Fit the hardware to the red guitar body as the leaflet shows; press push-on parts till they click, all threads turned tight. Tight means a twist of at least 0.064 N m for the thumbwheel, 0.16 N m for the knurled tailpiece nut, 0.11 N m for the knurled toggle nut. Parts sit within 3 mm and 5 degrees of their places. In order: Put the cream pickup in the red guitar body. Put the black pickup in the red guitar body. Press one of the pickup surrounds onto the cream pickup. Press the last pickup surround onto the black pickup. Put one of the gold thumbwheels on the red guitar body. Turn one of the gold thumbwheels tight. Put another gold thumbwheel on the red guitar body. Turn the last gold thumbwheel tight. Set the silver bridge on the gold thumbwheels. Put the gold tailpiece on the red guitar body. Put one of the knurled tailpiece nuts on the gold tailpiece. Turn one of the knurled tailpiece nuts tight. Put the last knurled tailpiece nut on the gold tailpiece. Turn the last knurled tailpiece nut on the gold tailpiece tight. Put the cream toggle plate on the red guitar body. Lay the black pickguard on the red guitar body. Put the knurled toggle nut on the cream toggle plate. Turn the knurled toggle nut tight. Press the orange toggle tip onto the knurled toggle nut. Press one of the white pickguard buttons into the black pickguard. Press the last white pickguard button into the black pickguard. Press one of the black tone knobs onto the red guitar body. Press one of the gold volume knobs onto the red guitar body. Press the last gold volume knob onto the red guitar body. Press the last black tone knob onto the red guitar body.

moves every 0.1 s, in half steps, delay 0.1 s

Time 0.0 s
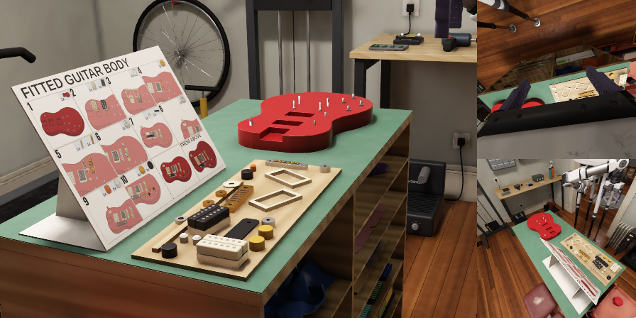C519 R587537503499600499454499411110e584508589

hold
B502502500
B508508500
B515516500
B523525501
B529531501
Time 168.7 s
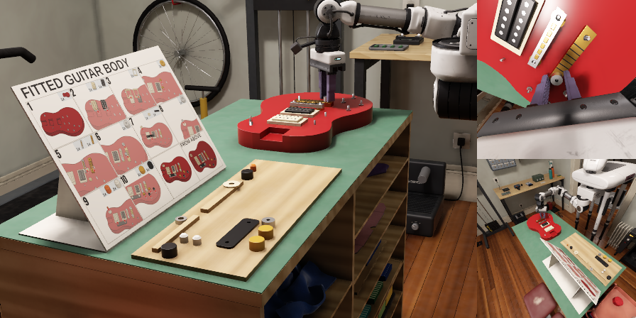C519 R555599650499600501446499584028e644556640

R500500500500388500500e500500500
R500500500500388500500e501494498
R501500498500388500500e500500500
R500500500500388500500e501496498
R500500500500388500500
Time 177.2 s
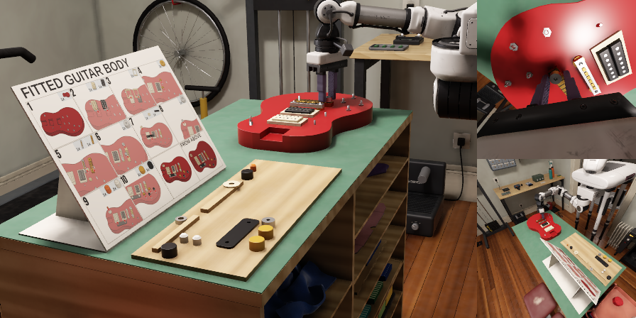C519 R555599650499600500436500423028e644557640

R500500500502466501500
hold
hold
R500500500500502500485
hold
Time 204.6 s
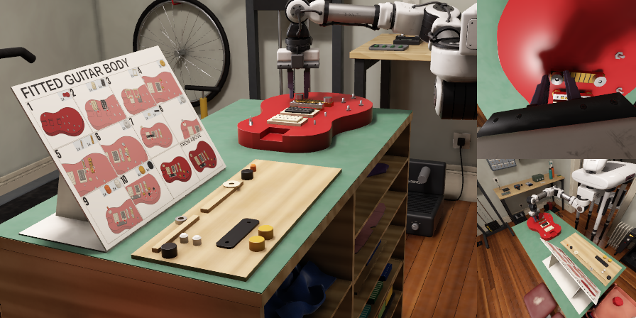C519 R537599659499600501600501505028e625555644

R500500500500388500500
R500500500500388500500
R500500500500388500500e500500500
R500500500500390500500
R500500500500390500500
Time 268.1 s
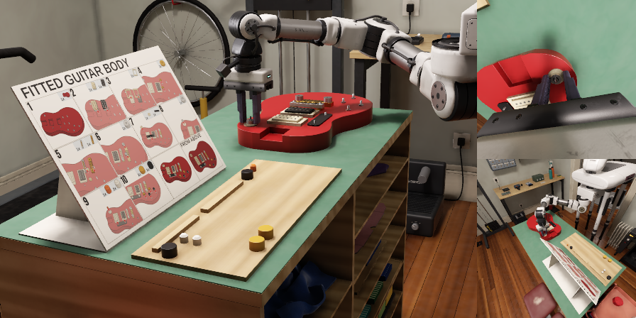C519 R503602611499600501405499530027e587559642

R500500500500390500500
R500500500500390500500e502502501
R502500501500392500500e501490498
R502498501500396500500
R500500500500414500500
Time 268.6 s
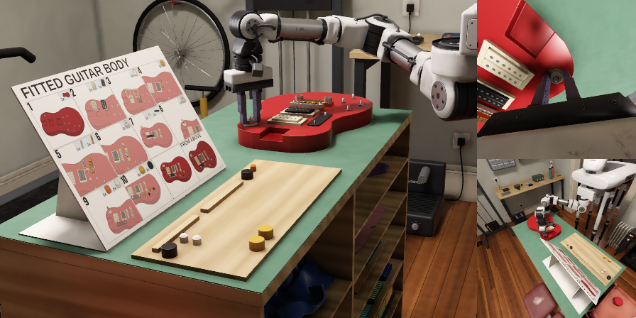C519 R503601611499600501417500445027e587559642

R498500499500438500500
R500500500500466500500
hold
hold
R500500500500500500484
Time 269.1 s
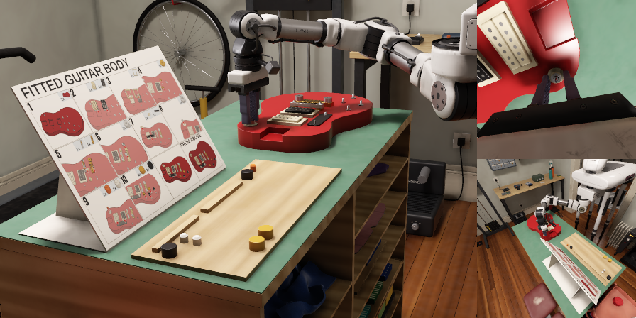C519 R503601611499600500444500417027e587561642

hold
hold
hold
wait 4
R498500499500546500500
R498500499500590500500
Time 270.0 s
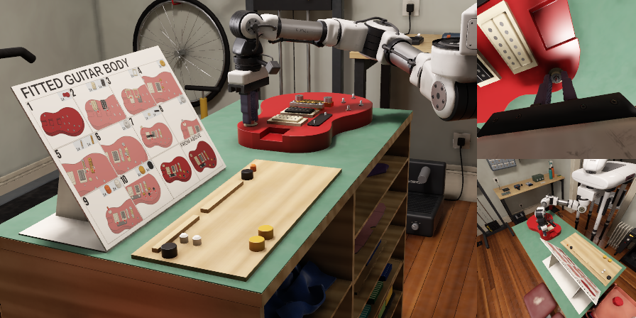C519 R503601611499600500442500419020e587560642

R498500499500608500500
R498500499500610500500
R498500499500610500500
R498500499500610500500
R498500499500610500500
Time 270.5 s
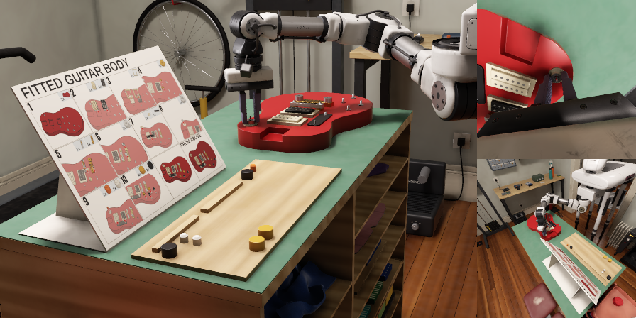C519 R503601611499600501400499493020e588556642

R498500499500612500500
R498500499500612500500
R497500501500610500500e503468490
R497500501500610500500
R497500501500610500500e501494498
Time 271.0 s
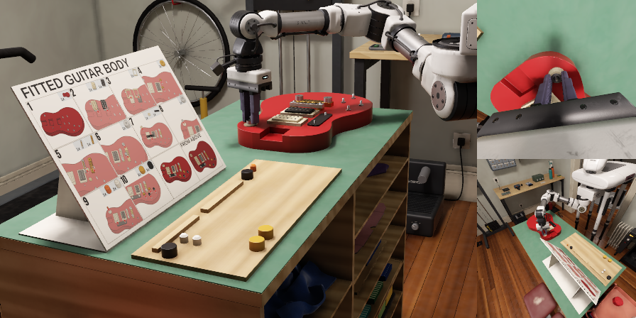C519 R503602611500600501448499586020e589547639

R497500501499610502500
R497500501499612502500e501494498
R497500501500612500500e499504502
R497500501500610500500
R497500501502610501500e498500499
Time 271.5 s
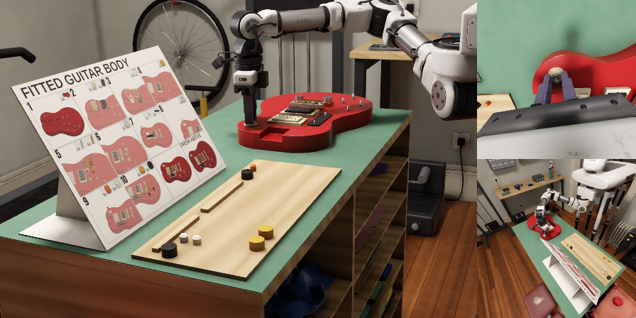C519 R503602611500600500535500594020e590547639

R496500502502612501500e499506502
R496500502500612500500
R496500502500610500500e497504501
R496500502502610501500e499506502
R498500503500612500500e499496497
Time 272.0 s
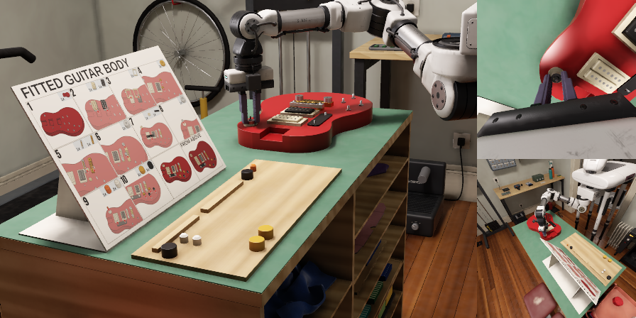C519 R503602611499600500599501511020e590548639

R499500502500612500500e500500500
R499500502500606500500
R499500502501586498500e499490497
R499500502501564498510
R499500502500536500507
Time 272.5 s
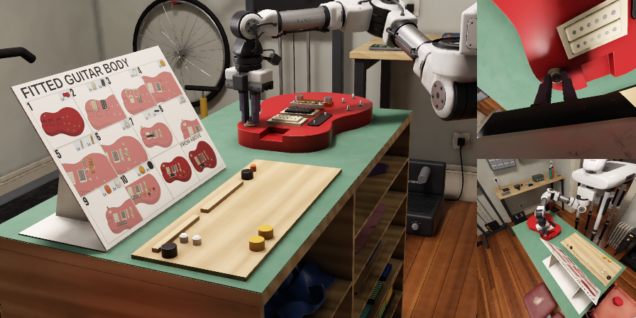C519 R503602611499600500571501430020e590545639

hold
hold
hold
hold
hold
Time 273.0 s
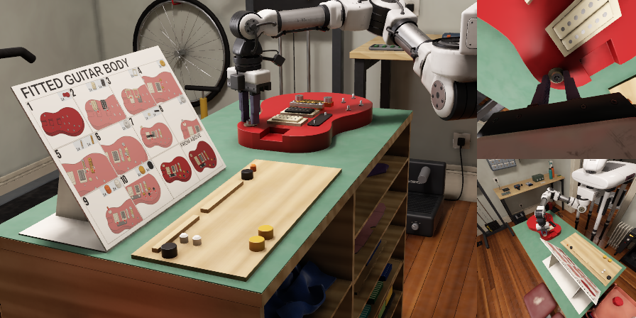C519 R503602611499600500564501423027e590545639

hold
R500500500500456500500
R500500500500412500500
R500502500500392500500
R500500500500390500500
R498500499502390501500
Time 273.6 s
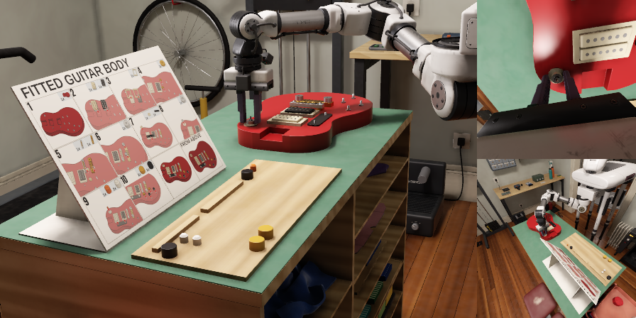C519 R503602611499600500596501473027e589549640

R498500499502392501500e493532508
R500500500500392500500
R500500500500392500500
R500500500500390500500
R501500498500390500500
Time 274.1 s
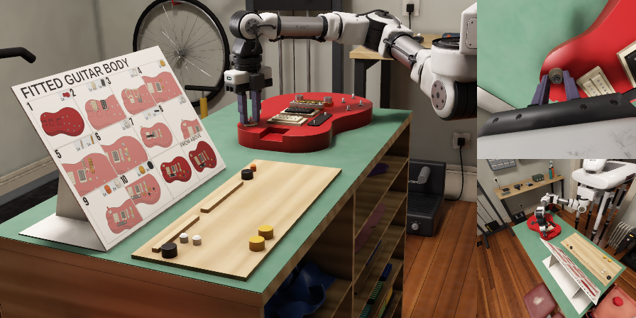C519 R503602611499600500575501566027e588556642

R500500500500392500500
R500502500500392500500
R500502500500392500500e503494499
R500500500500392500500
R500498500500390500500
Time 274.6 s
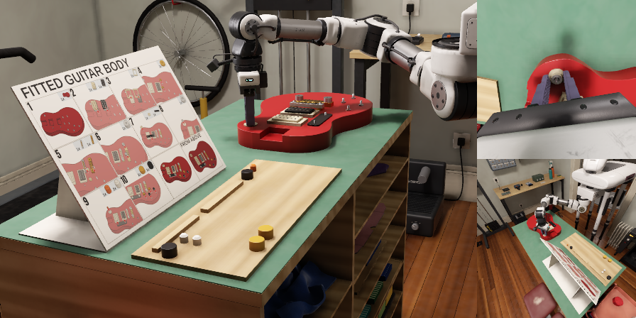C519 R503602611499600500485500599027e587559642

R500500500500390500500e499512502
R500500500500392500500e505486499
R500498500500392500500
R500498500500392500500
R500502500500390500500e501512503
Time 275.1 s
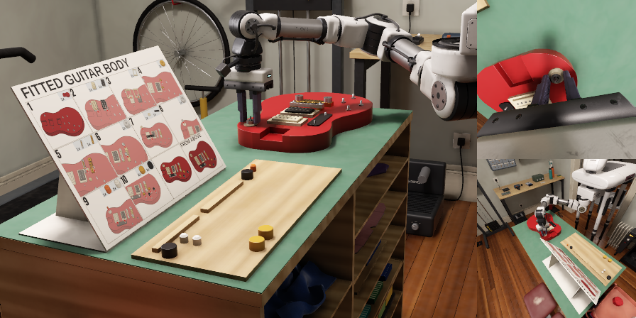C519 R503601611499600501409499541027e587559642

R500502500500390500500e501490498
R500500500500392500500
R500500500500392500500
R500502500500394500500
R500500500500414500500e505486499
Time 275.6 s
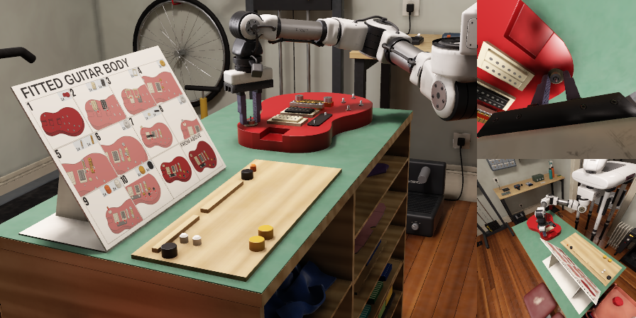C519 R503602611499600500416499446027e587560642

R500500500500438500500
R501498503500468500500e505486499
R500500500
hold
R500500500500500500484
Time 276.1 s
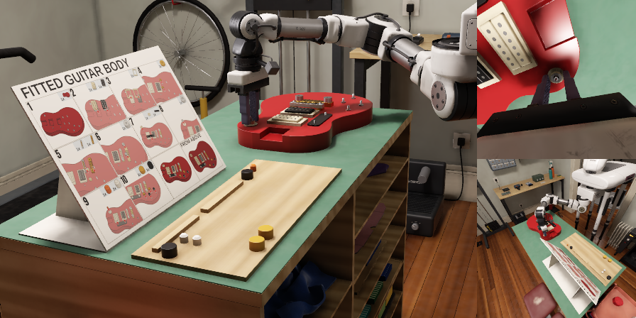C519 R503602611499600500442500418027e588558642

hold
hold
hold
hold
hold
R498500499500544500500
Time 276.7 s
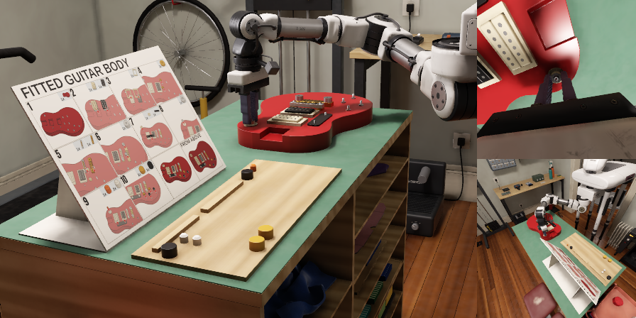C519 R503602611499600500442500418018e588558642

R500500500500588500500
R500500500500608500500
R498500499500610500500
R498500499500608500500
R498500499500608500500
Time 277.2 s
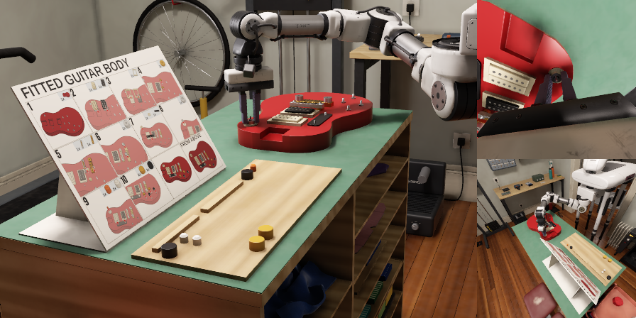C519 R503602612499600500401499485018e589554641

R498500499500610500500
R498500499500610500500
R498500499500608500500
R497500498500608500500e501494498
R496500500500610500500
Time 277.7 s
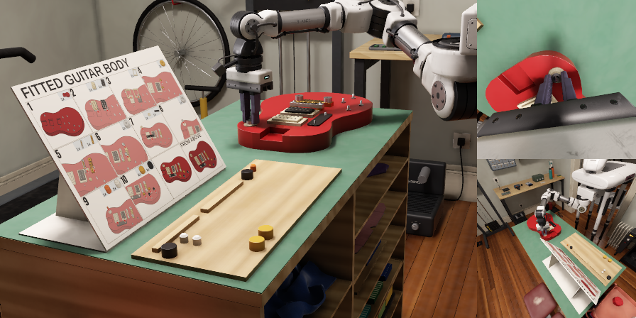C519 R504602611500600501442499581018e590547639

R496500500500610500500e499504502
R496500500499608502500e499506502
R496500500501608503500e501496498
R496500500502610501500e499506502
R495500501502610501500
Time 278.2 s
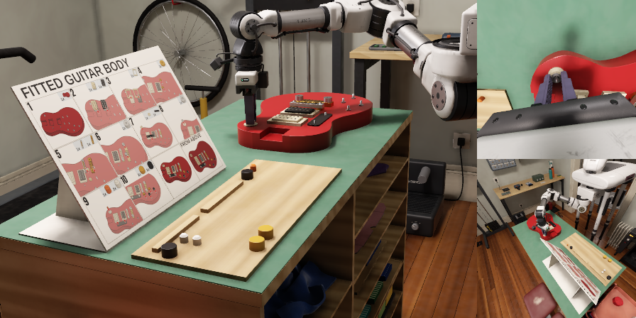C519 R504602611500600500527500596018e590546639

R496500502500608500500e500498500
R496500502502608501500e499506502
R496500502502610501500
R496500502502610501500e502492497
R496500502502610501500e499506502
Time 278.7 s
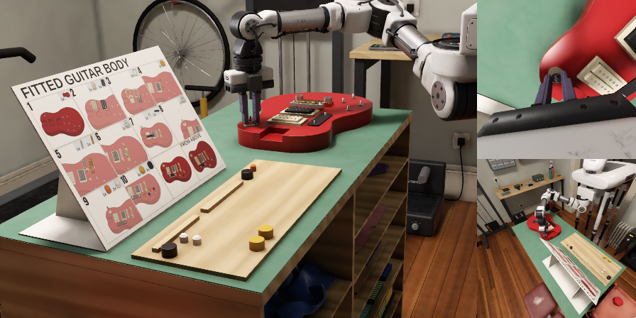C519 R503602611500600500598500520018e590546639

R498500503500610500500
R498500503500608500500
R498500503502604501500
R498500503502586501500e502478492
R498500503500562500510
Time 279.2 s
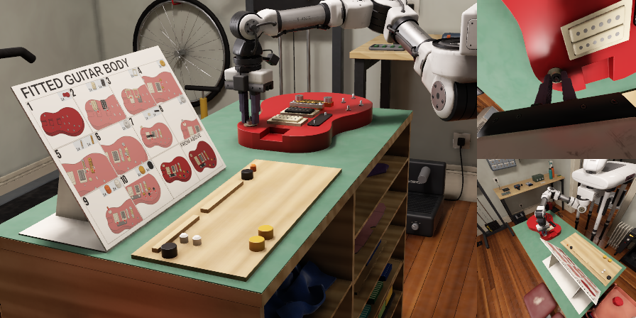C519 R503602611499600500575501433018e590542638

R501500503500534500508
hold
hold
hold
hold
R498500499500454500500
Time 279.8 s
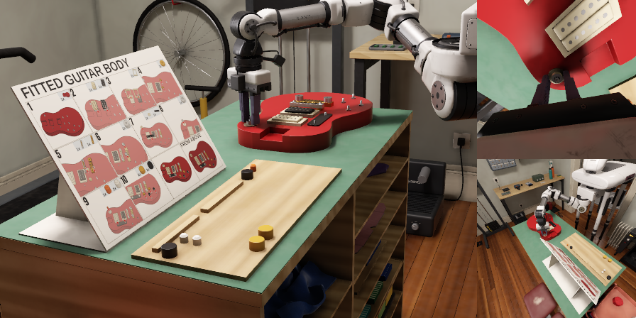C519 R503602611499600500564501423026e590541637

R498500499500408500500
R500500500500388500500
R500500500502388501500
R500500500502388501500
R500500500500386500500
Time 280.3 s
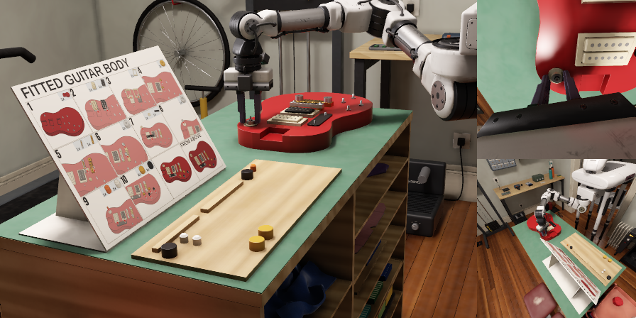C519 R503602611499600500599501485026e590547639

R500500500500386500500e492536509
R500502500500386500500
R500502500500386500500
R498500499500388500500
R500500500500388500500
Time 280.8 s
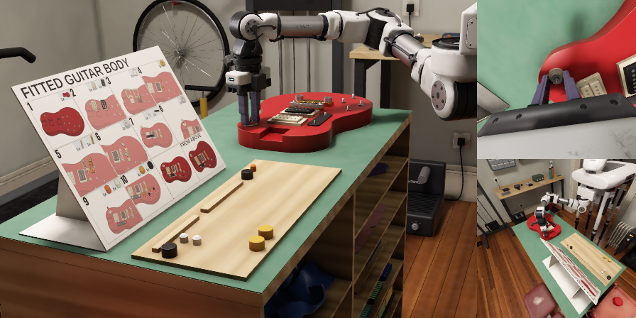C519 R503602611499600500563501578026e588555641

R500500500500386500500
R500500500500386500500
R500500500500388500500
R500500500500388500500e504496500
R500500500499386502500
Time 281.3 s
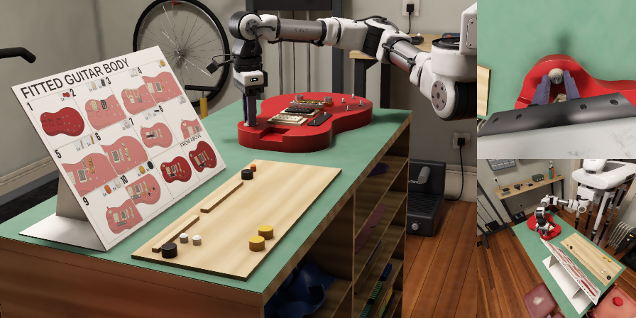C519 R503602611500600500465500594026e587561642

R500500500500386500500
R500500500500392500500e500500500
R500500500500412500500e504482498
R502500501500438500500
R500500500500466500500
